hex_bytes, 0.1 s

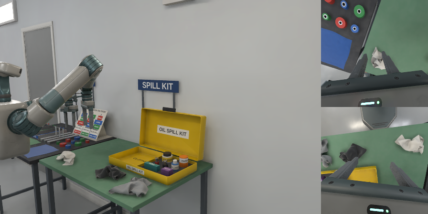R -481 392 1710, 0 100 -1, -55 1 84, 113. L -719 474 2049, 0 100 0, 98 0 -20, 51. Base. Camera 697, 0 16 99, 100 1 0

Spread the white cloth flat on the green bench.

82C8308377F27F68E02118008008008008008009A2800800800
